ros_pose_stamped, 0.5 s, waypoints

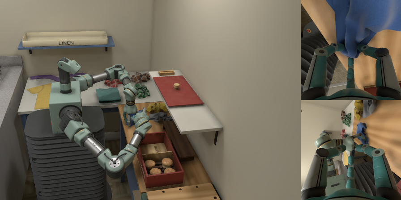R 460 -89 173, 14 94 -31, -41 -23 -88, 29, tips 0 -23 147, 20 12 147, -20 11 147. L 425 80 15, 0 0 -100, 99 17 0, 39, tips 0 28 146, 24 -14 146, -23 -14 146. Base. Camera 127 -1621 1156, 22 85 -49, 97 -22 4
right_pose: {position: {x: 0.4600, y: -0.0891, z: 0.1735}, orientation: {x: -0.781, y: 0.212, z: 0.071, w: 0.583}}
right_gripper: {position: 0.0294}
right_thumb: {thumb_x: 0.0000, thumb_y: -0.0227, thumb_z: 0.1465}
right_index: {index_x: 0.0196, index_y: 0.0116, index_z: 0.1465}
right_middle: {middle_x: -0.0195, middle_y: 0.0114, middle_z: 0.1469}
left_pose: {position: {x: 0.4247, y: 0.0803, z: 0.0151}, orientation: {x: 0.645, y: 0.764, z: 0.000, w: 0.000}}
left_gripper: {position: 0.0390}
left_thumb: {thumb_x: 0.0000, thumb_y: 0.0275, thumb_z: 0.1464}
left_index: {index_x: 0.0240, index_y: -0.0139, index_z: 0.1463}
left_middle: {middle_x: -0.0234, middle_y: -0.0140, middle_z: 0.1461}
base: {forward: 0.0000, left: 0.0000, turn_left: 0.000}

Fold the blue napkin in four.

right_pose: {position: {x: 0.4597, y: -0.0897, z: 0.1739}, orientation: {x: -0.781, y: 0.212, z: 0.071, w: 0.583}}
right_gripper: {position: 0.0299}
right_thumb: {thumb_x: 0.0000, thumb_y: -0.0227, thumb_z: 0.1463}
right_index: {index_x: 0.0199, index_y: 0.0119, index_z: 0.1466}
right_middle: {middle_x: -0.0198, middle_y: 0.0117, middle_z: 0.1470}
left_pose: {position: {x: 0.4246, y: 0.0812, z: 0.0136}, orientation: {x: 0.647, y: 0.762, z: 0.001, w: -0.001}}
left_gripper: {position: 0.0255}
left_thumb: {thumb_x: 0.0000, thumb_y: 0.0193, thumb_z: 0.1464}
left_index: {index_x: 0.0178, index_y: -0.0103, index_z: 0.1462}
left_middle: {middle_x: -0.0189, middle_y: -0.0111, middle_z: 0.1460}
base: {forward: 0.0000, left: 0.0002, turn_left: 0.000}
